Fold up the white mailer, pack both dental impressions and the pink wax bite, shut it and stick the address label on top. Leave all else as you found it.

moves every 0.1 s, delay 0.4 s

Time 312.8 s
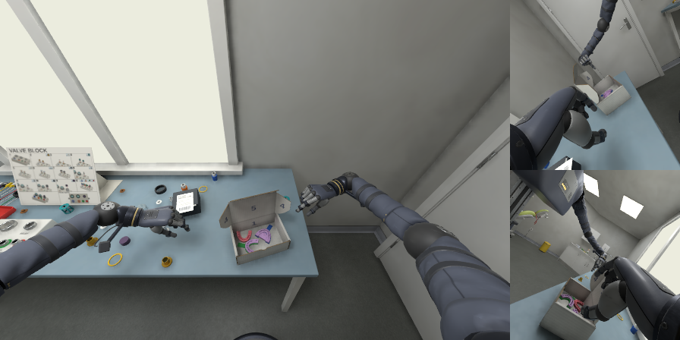C540 R547632349436571471435430472043t515507624i515587626m506543574r490540566l479539560e601594300 L434640331542591508411542482026t515482624i515425626m507456574r490459566l479461559e372582254

hold
hold
R491497508500506501500
R483494517500512503500 L503500501
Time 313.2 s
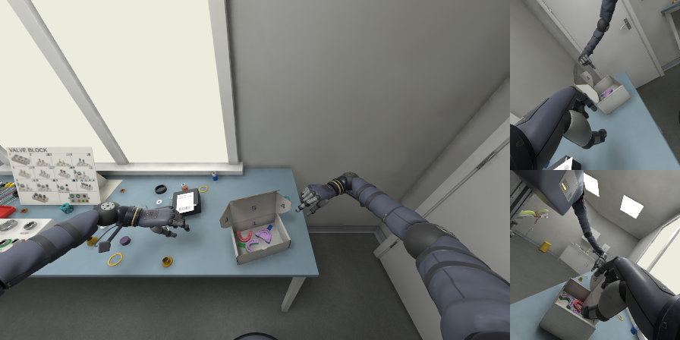C540 R547632349436571471435430472043t515507624i515587626m506543574r490540566l479539560e601594300 L434640331542591508411542482026t515482624i515425626m507456574r490459566l479461559e372582255

R479493521499514504500 L518499507500496500500
R479494521499515504500e496511495 L534499514500493499500
R479494521500515503500 L542499518501492499500
R479494521500515503500 L544498519501492499500
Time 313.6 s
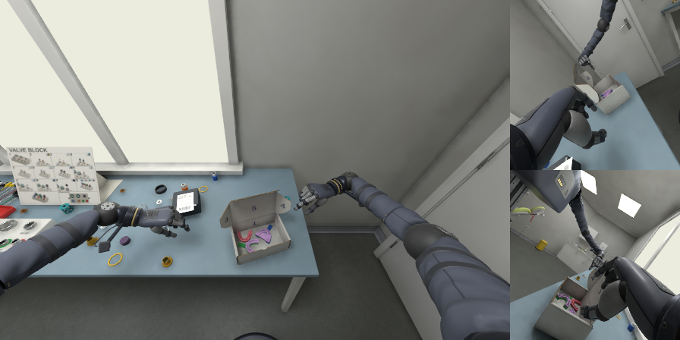C540 R544631352433570475434429475043t515507624i515587626m506543574r490540566l479539560e602594299 L434640331542591508411542482026t515482624i515425626m507456574r490459566l479461559e373582255

R479493520500515504500e495512494 L544498518501491500500e511504519
R480494518500515503500e496515491 L541498515500491500500e511502519
R484496507500516500500 L531498506e507501513
R488498496499516497500 L522499497501498499500e503500506
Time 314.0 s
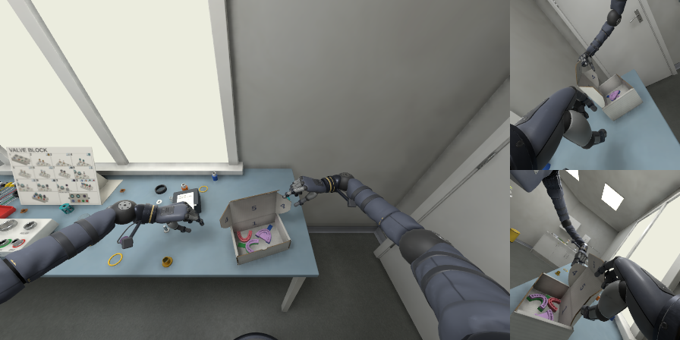C540 R535628361426567489434426490043t515507624i515587626m506543574r490540566l479539560e600598298 L447640337542590512414543474026t515482624i515425626m507456574r490459566l479461559e375585258

R491499489499515496500 L516499493e501499502
R491499488500513495500 L514499492i500499500
R491500490500509495500 L512499495i500497500
R491501492499505496500 L510500497i499497500
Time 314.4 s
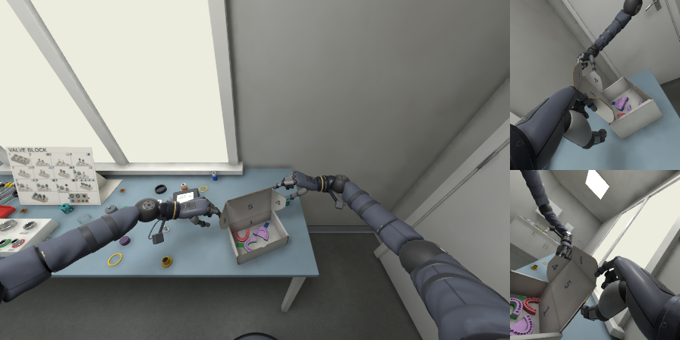C540 R527626367425565506435424505043t515507624i515586626m506543574r490540566l479539560e600603293 L463639342540590516416543466026t515482624i515426625m507456574r490459566l479461559e379586265

R492501495499502496500 L509500499
R493501495499500496500 L509500499
R493500495499498496500 L509500499i500498500
R493501495499497497500 L508500499
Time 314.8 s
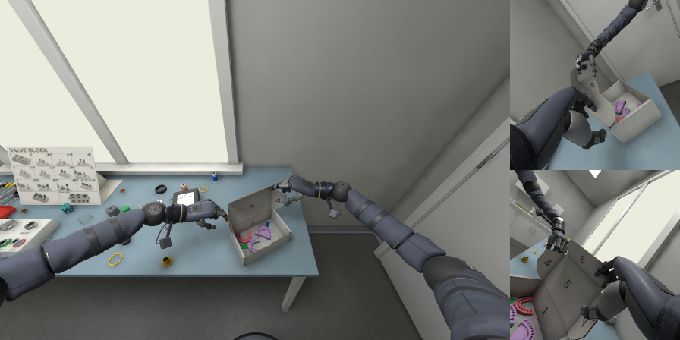C540 R523627363432571517431430517043t515507624i515586626m506543574r490540566l479539560e609603284 L469639340541590517417544466026t515482624i515426625m507456574r490459566l479461559e380586267

R495500497
hold
hold
L500500500
